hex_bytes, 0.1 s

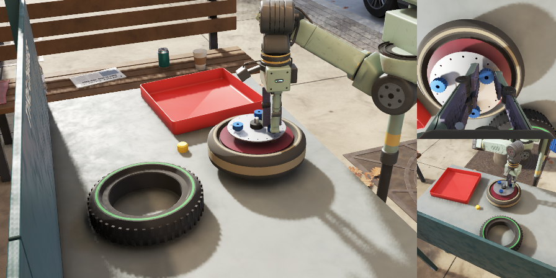R 131 536 1019, 0 100 0, 10 0 -100, 23. Camera 1547, -2 49 87, 100 4 0

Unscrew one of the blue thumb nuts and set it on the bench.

8057FF7FD7FF7F652CDFD
